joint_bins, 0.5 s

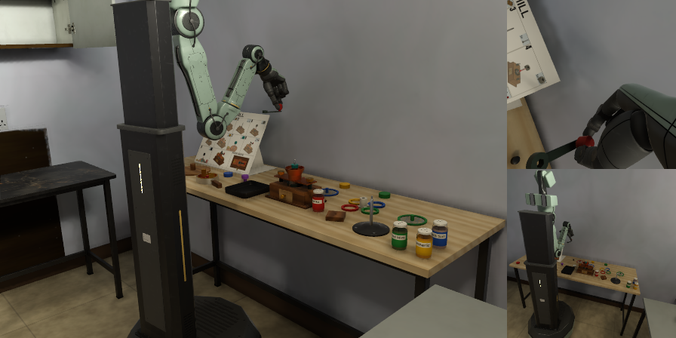R joints 21 6 144 8 -109 -38, 482 -128 1148, 11 -34 -93, 96 27 1, 6, tips 25 38 149, 26 72 150, 8 54 76, -13 52 67. Torso joints 775. Base. Camera -1143 -1371 1391, 73 63 -25, 65 -76 -3

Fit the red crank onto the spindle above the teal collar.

207 125 127 168 124 100 0 128 128 128 128 128 128 128 128 128 128 128 128 128 128 128 128
